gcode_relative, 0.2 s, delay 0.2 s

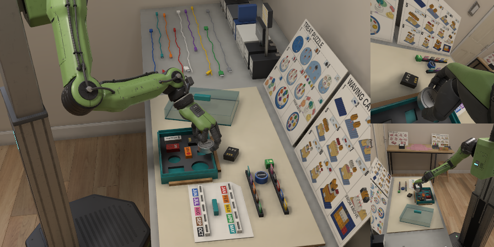R 344 -458 898, 3 -5 -100, 41 -91 5, 45, tips 15 15 125, 24 75 126, 6 75 125, -10 42 56. Base. Camera -218 -1545 1789, 35 76 -55, 89 -44 -5

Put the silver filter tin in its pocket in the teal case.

G91 G1 X0.5 Y0.4 Z0.3 A0.0 B0.0 C0.0 S30.0
M100 (base) 0.0 0.0 -0.8
